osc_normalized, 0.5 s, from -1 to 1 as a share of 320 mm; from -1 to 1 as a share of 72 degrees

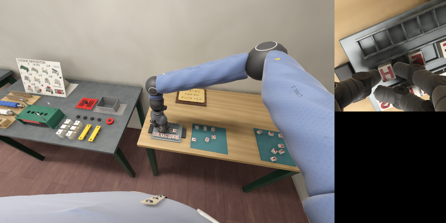R 571 238 36, 0 -3 -100, -26 -96 3, 4, tips 0 -25 177, 15 13 178, -15 -11 160. Base. Camera 130 25 804, 60 22 -77, 34 -94 0

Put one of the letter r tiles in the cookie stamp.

[0.000, 0.000, 0.000, 0.000, 0.000, 0.000, 0.86, 0.000, -0.012, 0.003, 0.000, 0.014, 0.004, 0.000, 0.000, 0.000, 0.000, 0.000, 0.000]
